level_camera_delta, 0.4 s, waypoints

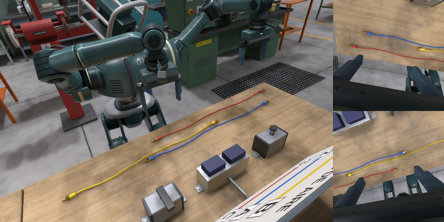R -49 369 551, 0 100 0, -91 0 -41, 110. L 331 363 819, 1 100 -1, -89 0 -45, 110. Base. Camera 632, -6 59 80, 100 9 0

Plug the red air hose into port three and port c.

R500500500 L548559559494451496500 B500500500
